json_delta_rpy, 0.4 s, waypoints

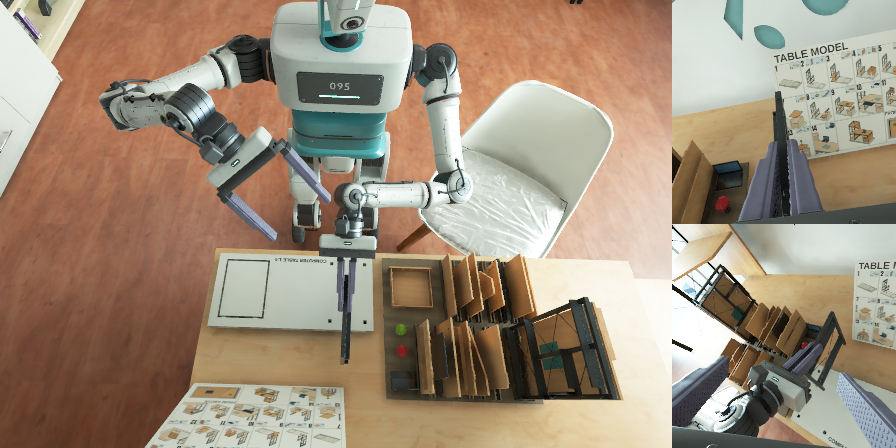R 505 -72 501, 38 65 -66, 35 -76 -55, 128. L 620 33 270, 86 0 -50, -2 -100 -3, 10. Base. Camera 819 5 1108, -44 0 -90, -4 100 2

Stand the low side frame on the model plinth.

{"right": {"position": {"x": -0.2, "y": 0.1, "z": 0.2}, "rotation": {"roll": 0.1, "pitch": 0.0, "yaw": 0.0}}, "left": {"position": {"x": -0.9, "y": -46.8, "z": -26.4}, "rotation": {"roll": -1.7, "pitch": 0.0, "yaw": 0.4}, "grip": 0.00}, "base": {"forward": 0.0, "left": -0.1, "turn_left": 0.0}}
